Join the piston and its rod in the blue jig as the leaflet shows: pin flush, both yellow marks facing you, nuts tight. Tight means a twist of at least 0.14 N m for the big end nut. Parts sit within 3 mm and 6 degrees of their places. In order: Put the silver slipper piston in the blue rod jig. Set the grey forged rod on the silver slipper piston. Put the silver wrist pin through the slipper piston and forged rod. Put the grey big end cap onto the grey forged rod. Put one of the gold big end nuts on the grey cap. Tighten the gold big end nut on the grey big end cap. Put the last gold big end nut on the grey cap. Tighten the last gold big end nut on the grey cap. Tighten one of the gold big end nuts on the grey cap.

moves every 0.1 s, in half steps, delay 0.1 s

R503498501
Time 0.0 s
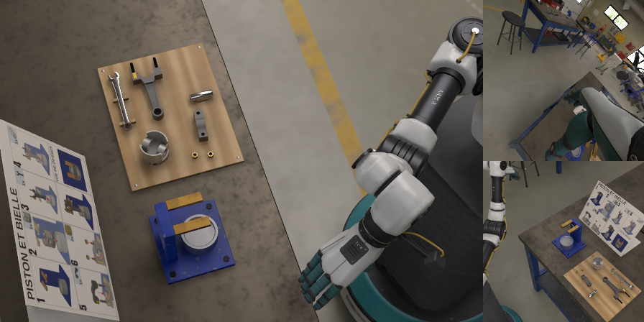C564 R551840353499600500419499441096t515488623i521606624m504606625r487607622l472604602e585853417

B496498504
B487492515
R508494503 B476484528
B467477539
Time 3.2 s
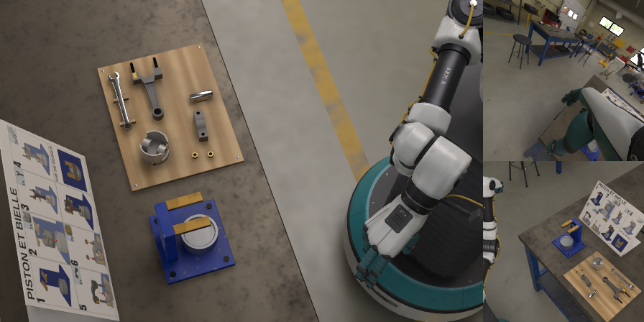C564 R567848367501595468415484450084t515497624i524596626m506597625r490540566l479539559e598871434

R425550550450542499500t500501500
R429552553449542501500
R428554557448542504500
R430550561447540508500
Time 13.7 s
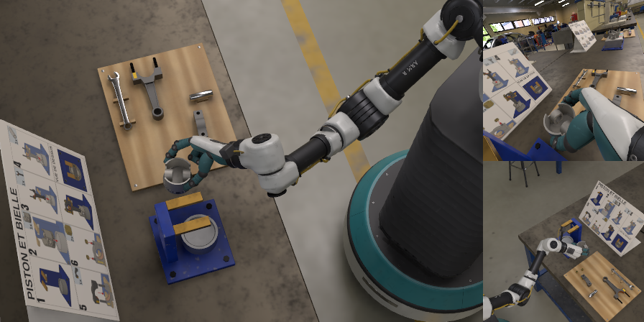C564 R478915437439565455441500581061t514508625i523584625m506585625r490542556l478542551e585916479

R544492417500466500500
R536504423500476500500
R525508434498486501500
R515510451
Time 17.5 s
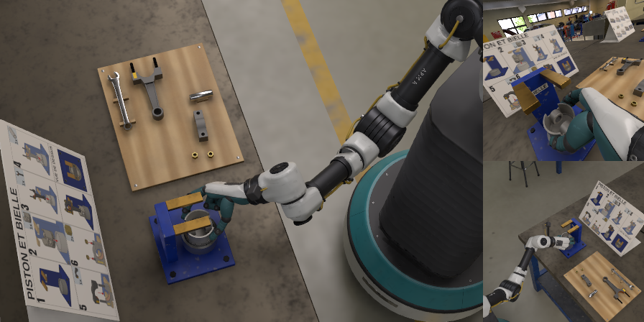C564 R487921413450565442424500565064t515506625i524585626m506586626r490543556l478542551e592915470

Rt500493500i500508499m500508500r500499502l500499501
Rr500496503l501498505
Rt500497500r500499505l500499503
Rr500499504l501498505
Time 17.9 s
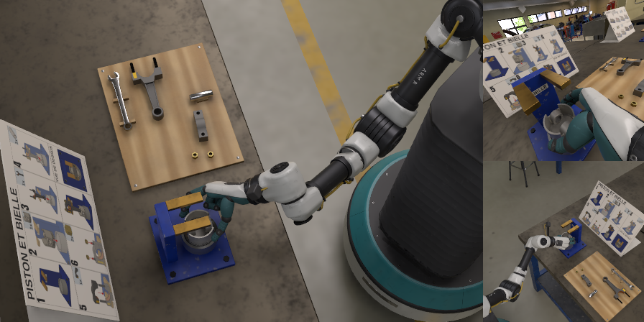C564 R487921413450565442424499565078t515500625i524592625m506593626r490541558l478541554e592915470

R506494504r500500506l501499504
R513486512i499500500r500499505
R522476523r500500504l500500502
R528464532r500500502l500500502
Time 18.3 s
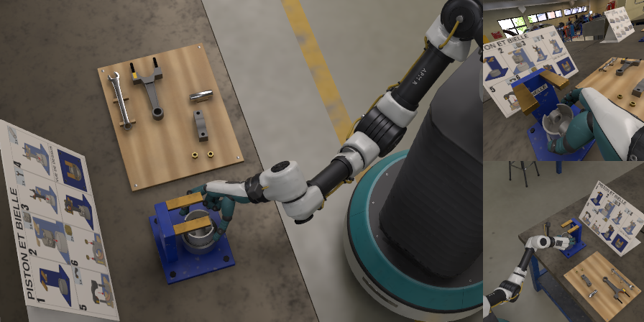C564 R489919414450565442424499565078t515500625i524593625m506594626r490540564l479539558e593917471

R528460532
R523468525
R517480515
R509490507
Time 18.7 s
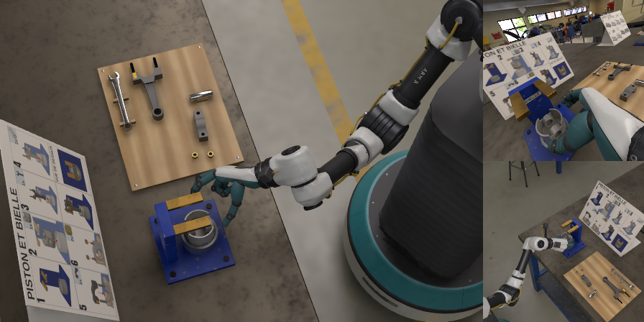C564 R494913421450565442424499565078t515500625i523593625m506594626r490540566l479539560e595920474

hold
hold
R502494499
Rt500499500i499502501m500494499
Rt500495500i497506500m499476491
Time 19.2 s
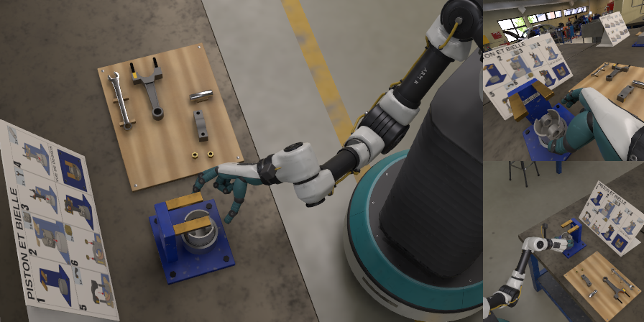C564 R494912421450565442424499565078t515500625i523593625m506594626r490540566l479539560e595920474

Rt500491499i494510499m499455470
Rt500489498i494510498m500458455
Ri495506498m501476459
Ri497502499m501493477
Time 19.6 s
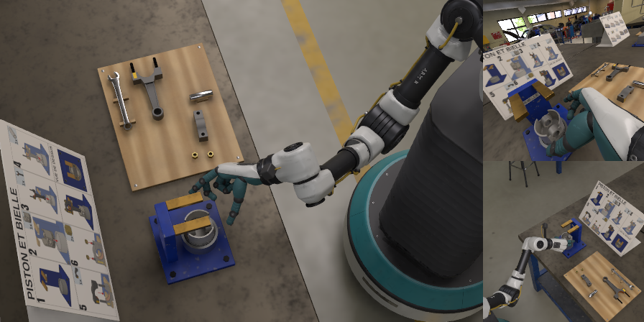C564 R494912421450565442424499565070t515490623i517605624m506544582r490540566l479539560e595920474

hold
Rm500500498
hold
hold
R493496520510494498500t500506502i500493502
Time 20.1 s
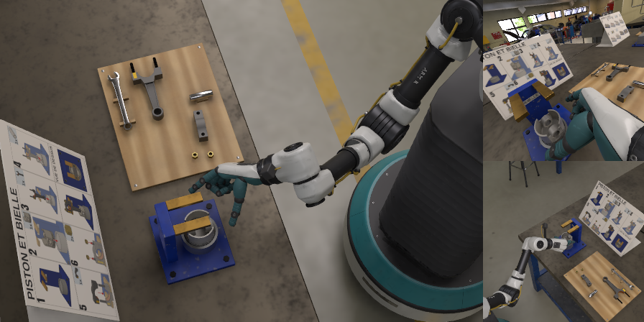C564 R494913421451565442424499564072t515488623i515605624m506544574r490540566l479539560e595920474

R481494544522490495500t500511503i500488503m500500499r500500499l500500499
R469494568534484493500t500508501i500493501m500499500r500500501l501500500
R462492582542480492500t500507502i500493502m500500499r500500499l500500499
R459492590544478491500t500511501i500489501m500500497r500500497l500500497
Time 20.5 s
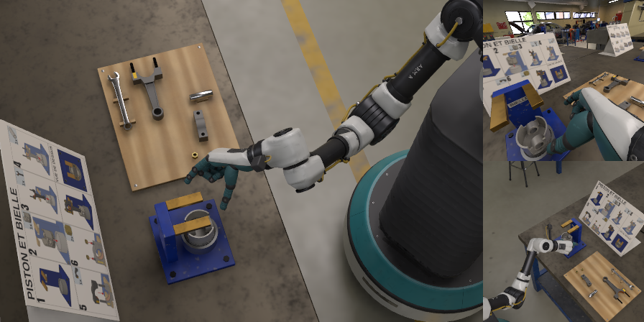C564 R487913436461580455416488553057t515498626i515595626m506543574r490540566l479539559e587918482

R459492590546478490500t500499499i500501499m500500501r499500500l500499500
R459494590548478489500m500500501r500500501l500500501
R460494587546478492500
R460494587546478492500
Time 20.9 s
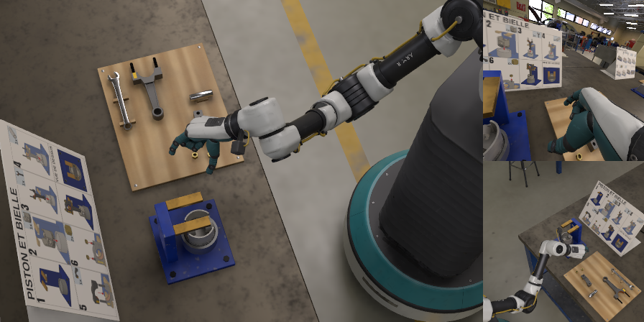C564 R479913454472593476409481536057t515497624i515596625m506544574r490540566l478539559e576913494

R460494587546478490500i500501500
R460494587546478490500
R461496589546478492500
R462496587546478492500
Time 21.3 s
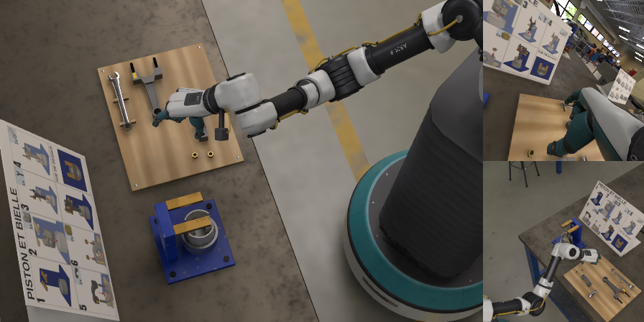C564 R470913476481598508403480511059t515496624i515597625m506544574r490540566l478539559e568906503

R461498589546478492500
R461498589546478492500
R462498587546478492500
R462500587546478492500
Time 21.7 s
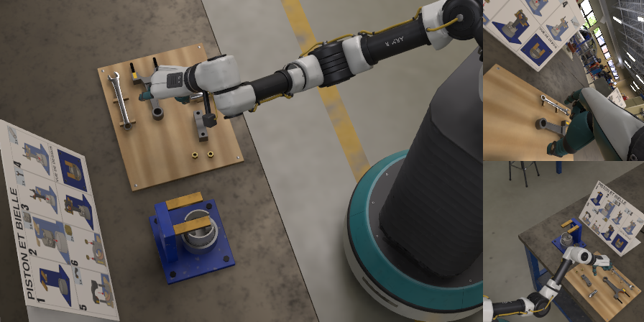C564 R461913496484591537401487489059t515496624i515597625m506544574r490540566l478539559e564900507

R462502589546478492500
R464512588544478491500
R469526577538482493500
R479536556524488497500
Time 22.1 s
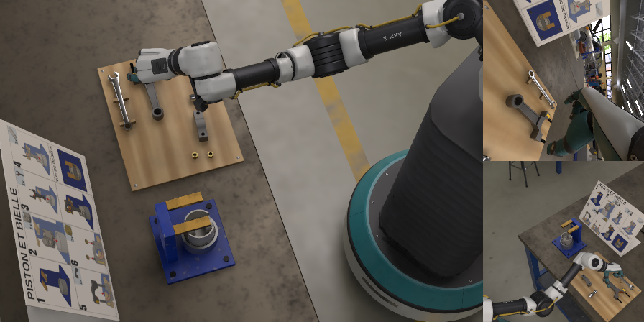C564 R454916512483579558403498474059t515496624i515597625m506544574r490540566l478539559e561895510

R492540529511494500500
R500530511
R503518503
R503504501
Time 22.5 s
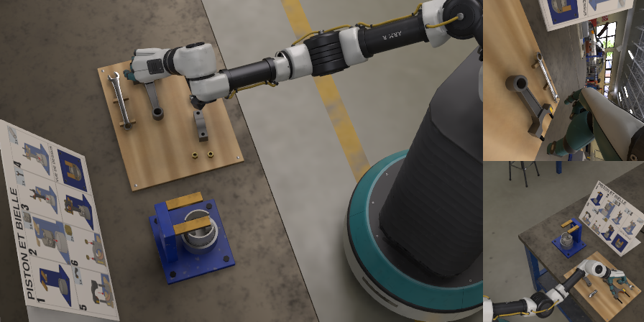C564 R452924516482576562404500471059t515496624i515597625m506544574r490540566l478539559e561896510

R504500500
hold
R504496500
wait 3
R502514506
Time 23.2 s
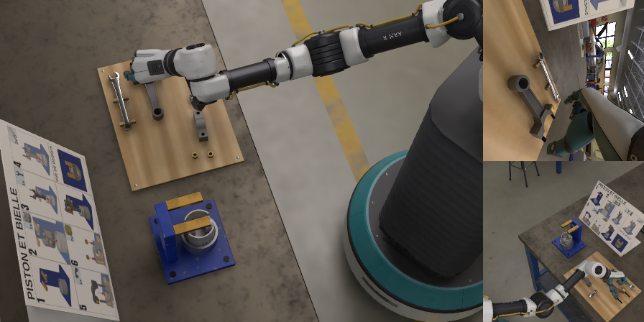C564 R452924517481577562404500472059t515496624i515597625m506544574r490540566l478539559e562897511

R501532508
R502540510
R501534508
R503526507
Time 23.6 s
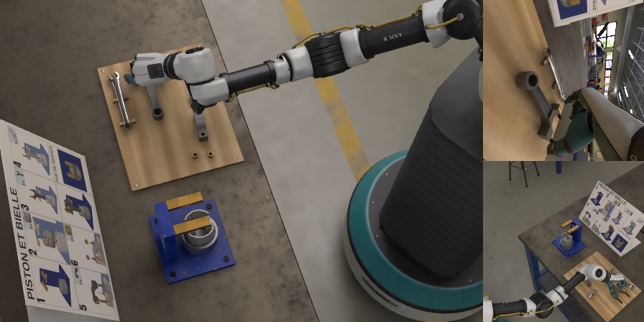C564 R452932518482577562404500472059t515496624i515597625m506544574r490540566l478539559e562898510

R504516505500500500500
R503506503
R503500501
hold
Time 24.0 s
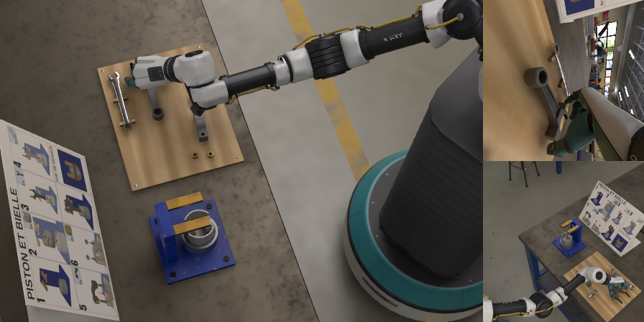C564 R451935519482577562404500472059t515496624i515597625m506544574r490540566l478539559e562898509

hold
Rt500506500i500494500
hold
Rt500506500i500494500
R504496500t500506500i500494500
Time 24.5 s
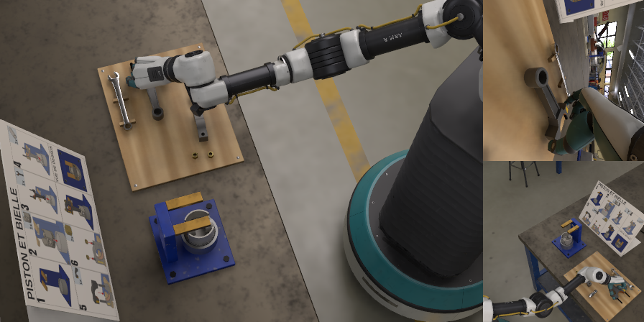C564 R451935519482577562404500472050t515502624i515591625m506544574r490540566l478539559e562898509

Rt500501500i500494500
Rt500506501i500493501
Rt500518500i501483500m500500498r500500498l501500498
Rt501530498i502472498m500500497r500500497
Rt502532497i503469497m500500497l501500497
Rt502532496m500500497r500500497
Rm500500497r500500497l501500498
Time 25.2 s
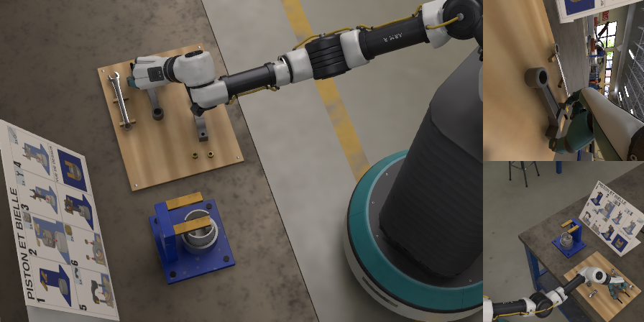C564 R452935519482577562404500472047t515504624i515589625m506544571r490540563l479539557e562898509

Ri502469496m500500497l500500498
Rm500500497r500500497l500500498
hold
Rm500500497r500501497l500501498
R505484496
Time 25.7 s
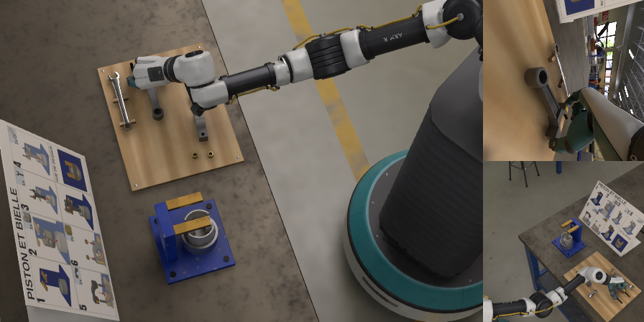C564 R452935519482577562404500472047t515504624i515589625m506544567r490540559l479539554e562898510

R507466491m501500497l500501498
R508440484m500501498r499501498l500501498
R511416474
R515406464
